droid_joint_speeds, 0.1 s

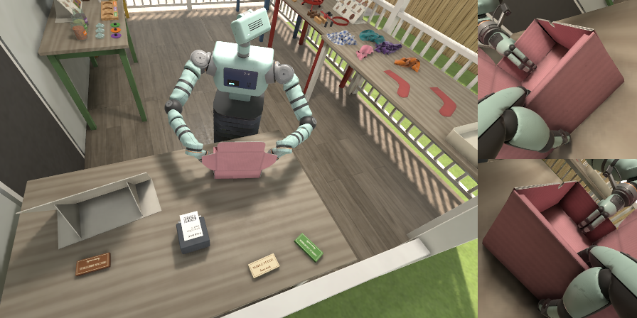R joints 68 32 -52 65 122 -85 -42, 553 -59 815, 0 1 -100, -19 98 1, 26, tips 13 25 105, 18 63 105, 4 63 105. L joints 43 44 -27 94 104 -90 -16, 506 172 815, 0 2 -100, -22 98 2, 6, tips 12 -37 104, 18 -55 104, 4 -56 104. Torso joints 205. Base. Camera 1263 75 1839, -61 -2 -79, -12 99 7

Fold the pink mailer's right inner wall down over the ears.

[-0.01, 0.00, 0.00, 0.00, 0.00, 0.00, -0.02, 0.86, 0.000, 0.000, 0.000, 0.000, 0.000, 0.000, 0.000, 0.000, 0.000, 0.01, 0.00, -0.01, 0.02, 0.00, 0.00, 0.03, 1.00, 0.000, 0.000, 0.000, 0.000, 0.000, 0.000, 0.000, 0.000, 0.000, -0.001, 0.000, 0.000, 0.00]
